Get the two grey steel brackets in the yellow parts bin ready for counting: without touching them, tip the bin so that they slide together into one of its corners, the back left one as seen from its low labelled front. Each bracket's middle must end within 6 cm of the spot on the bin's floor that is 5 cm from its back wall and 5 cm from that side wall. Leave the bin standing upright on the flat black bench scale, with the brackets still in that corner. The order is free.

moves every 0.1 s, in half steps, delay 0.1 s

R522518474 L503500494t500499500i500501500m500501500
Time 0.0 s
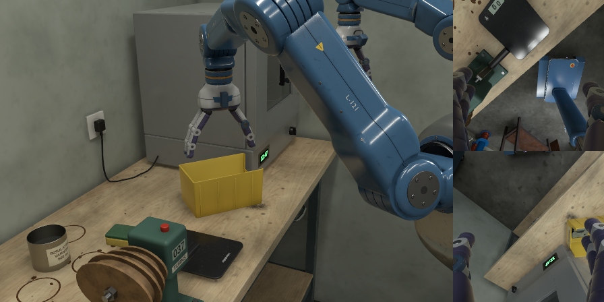C522 R583572556502600498405501469126t500425646i512574647m488574647e630532489 L496592487499600501595501531126t500575645i512426647m488426647e521512406

L500498500500504503500t500488500i500512500m500512500
R515504473500500500500 L503500508503514506500i500512500m500512500
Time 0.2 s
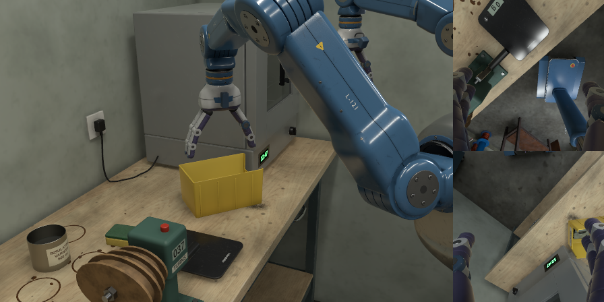C522 R583572556501600499405500469126t500425646i512574647m488574647e631530487 L496592488499600500595501531126t500574646i512427647m488427647e522512406

L508504529503526511500t500489500i500511500m500511500
L509512555503538517500t500493499i500511499m500511499
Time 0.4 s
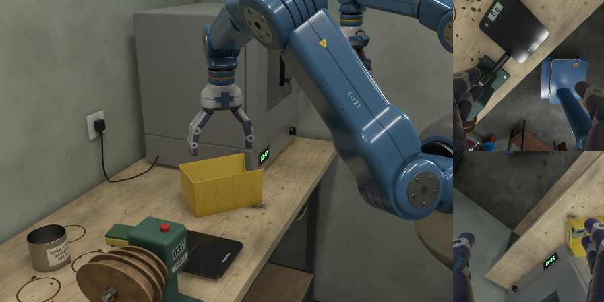C522 R583571555501600500405500469126t500425646i512574647m488574647e631528486 L496592490496600502597503524110t500564646i512437647m488437647e523511408

L512522572504546520500t500494500i500511500m500511500
L514528579504548520500t500494500i500511500m500511500
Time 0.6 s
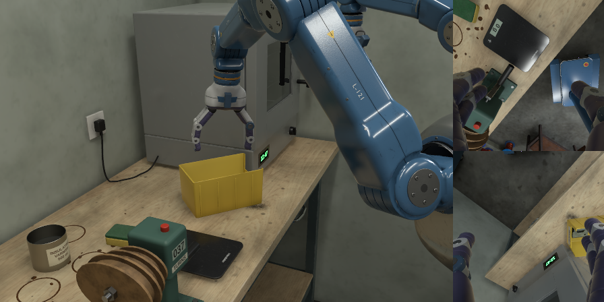C522 R583572555501600499405500469126t500425646i512574647m488574647e631529486 L497595500488599504599512503097t500559646i512445647m488445647e530508419

L514534582502548521500t500494500i500512500m500512500
L513538580501546523500t500493500i500512500m500512500
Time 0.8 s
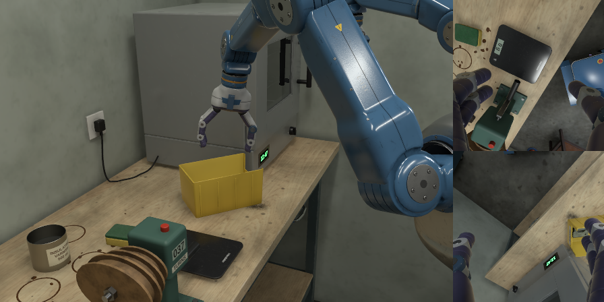C522 R583572556501600499405500469126t500425646i512574647m488574647e631529486 L498598507483598506598518489090t500557646i512450647m488450647e533508424

L514540579501544523500t500492500i500512500m500512500
L516544583499542521500t500491500i500512500m500512500
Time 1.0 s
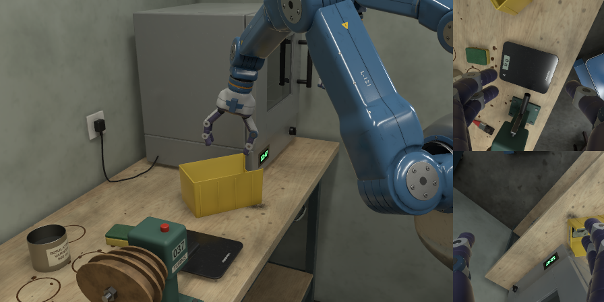C522 R583572555501600500405500469126t500425646i512574647m488574647e631529486 L499602516476597509593526472078t500553646i512457647m488457647e539510434

R515516481 L514546582498540520500t500491500i500505500m500505500
L513550580495542523500t500491500i500505500m500505500
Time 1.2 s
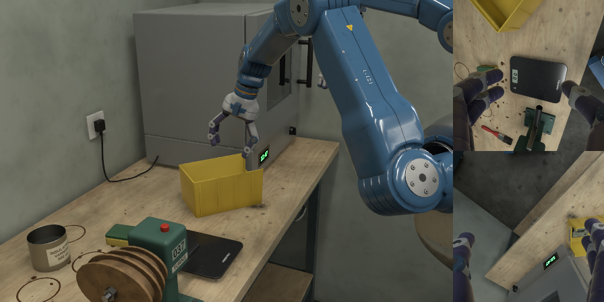C522 R583572555500600500405500469126t500425646i512574647m488574647e631529486 L501607526470595512585532458066t500547646i512464647m488464647e544513443

L513550577494542524500t500491500i500504500m500504500
L514552576494542524500t500497500i500501500m500501500
